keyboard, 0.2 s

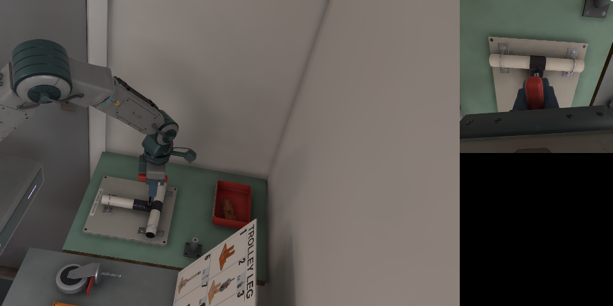R -41 938 892, -1 100 1, 10 1 -100, 17. Base. Camera 1041, 12 65 75, 98 -19 0

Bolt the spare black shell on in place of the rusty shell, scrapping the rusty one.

> a1 s2 e25 x17
